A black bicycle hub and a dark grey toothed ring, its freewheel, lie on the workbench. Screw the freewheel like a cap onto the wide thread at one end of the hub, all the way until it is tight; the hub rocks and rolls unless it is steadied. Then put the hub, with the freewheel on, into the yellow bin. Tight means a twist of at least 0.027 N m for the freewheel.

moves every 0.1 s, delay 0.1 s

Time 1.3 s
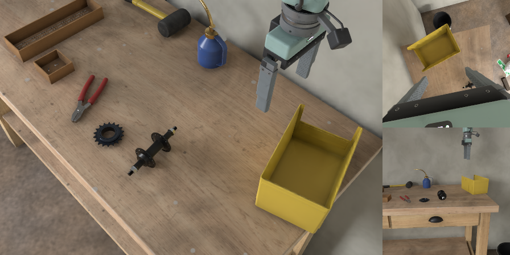C552 R543643385500600500428500430110e499550412

hold
B500498502
B500492506
B500484512
B500475519
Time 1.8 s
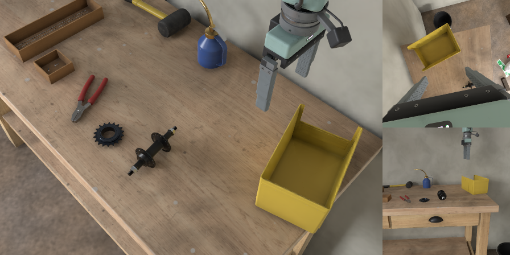C552 R542643386500600500429500429110e498550412

B500467525
B500460530
B500454535
B500448539
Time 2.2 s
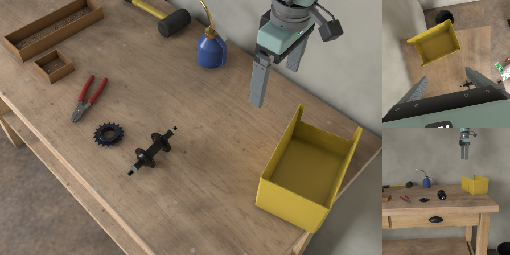C552 R539643389500600500435500424110e493550412

B501443543
B501439547
B501436550
B502433551
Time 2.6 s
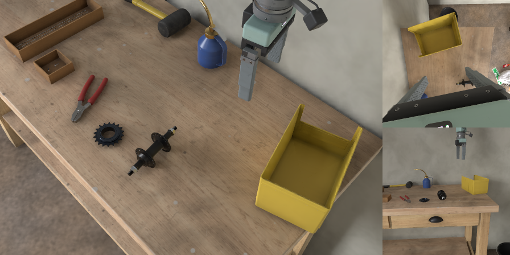C552 R532643394500600500446500416110e484550411

B502431552
B502430553
B502431553
B502432552
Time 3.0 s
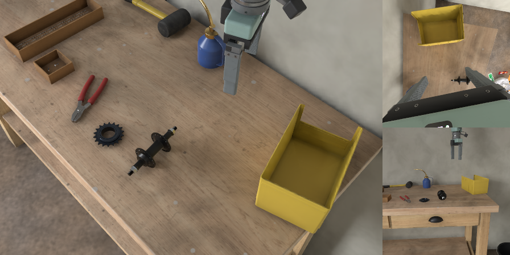C552 R523643399500600500461500408110e473550407

B501435550
B501438548
B501442545
B501446541
